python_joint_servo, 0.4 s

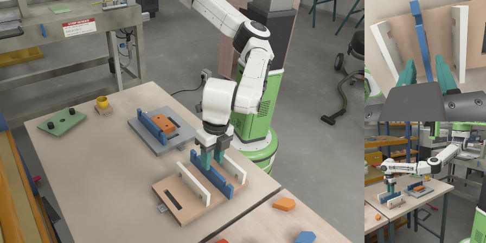R joints -118 71 83 66 -70 -89 -54, 419 573 93, 0 0 -100, 96 28 0, 36. Torso joints 531. Base. Camera 691 1096 681, -26 -75 -61, -95 32 1
arm.servo_j([-2.060, 1.248, 1.452, 1.153, -1.229, -1.545, -0.938])
arm.gripper.move(0.036)
torso.move(0.531)
base.move(0.000, 0.000, 0.000)

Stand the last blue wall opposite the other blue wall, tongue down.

arm.servo_j([-2.050, 1.219, 1.467, 1.124, -1.209, -1.509, -0.926])
